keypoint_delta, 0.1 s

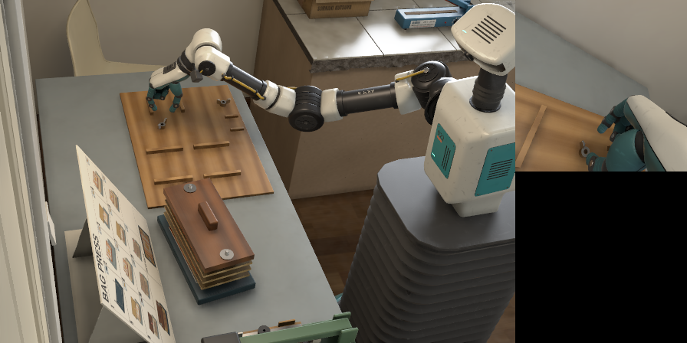R -120 1161 1516, 1 100 -1, -100 1 -1, 18, tips 15 24 124, 15 70 125, 6 44 74, -10 40 66, -22 39 60. Base. Camera 1251, 8 67 74, 99 -12 0

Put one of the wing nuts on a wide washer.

R497512511500501502500501504t500500500i500500500m499500500r499500500l500500500 B500500500
